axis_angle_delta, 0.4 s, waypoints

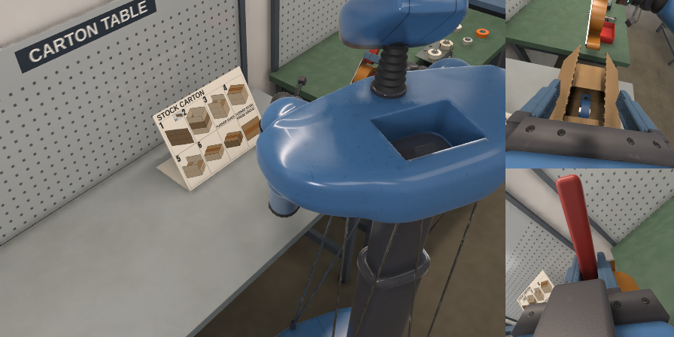R 767 -433 244, 87 49 0, 39 -70 -60, 26. L 571 -103 216, 40 -72 -57, -88 -48 0, 93. Base. Camera -787 612 1348, 69 -24 -68, -35 -94 -2

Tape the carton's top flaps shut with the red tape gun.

right position: -1.3 1.5 -6.0; rotation: 0.87 0.49 -0.04 10.2; gripper: 0.0
left position: -0.1 -0.6 -5.0; rotation: 0.55 0.78 -0.29 0.1; gripper: 6.6
base: 0.0 0.0 0.0
